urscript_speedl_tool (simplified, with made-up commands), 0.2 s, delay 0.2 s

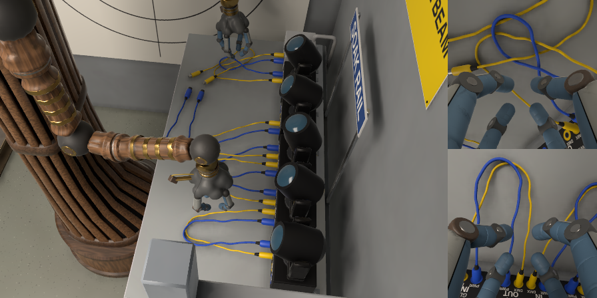R -11 1232 655, 9 100 0, 66 -6 75, 43, tips 0 -31 179, 32 0 179, 1 31 179, -31 0 179. L 68 1268 1371, 13 98 -17, 43 10 90, 38, tips 0 29 178, 29 0 179, 0 -29 178, -28 0 179. Base. Camera 1391, 1 82 57, 100 -2 0

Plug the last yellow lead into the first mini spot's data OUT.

right: speedl(in_tool([0.000, 0.000, 0.000, 0.00, 0.00, 0.00]), a=5)
right: rq_move(199)
right: set_thumb([0.000, 0.000, 0.000])
right: set_index([0.000, 0.000, 0.000])
right: set_middle([0.000, 0.000, 0.000])
right: set_ring([0.000, 0.000, 0.000])
left: speedl(in_tool([0.109, -0.126, -0.002, 0.19, 0.25, 1.46]), a=5)
left: rq_move(205)
left: set_thumb([0.000, 0.000, 0.000])
left: set_index([0.000, 0.000, 0.000])
left: set_middle([0.000, 0.000, 0.000])
left: set_ring([0.000, 0.000, 0.000])
set_base([0.000, 0.000, 0.00])
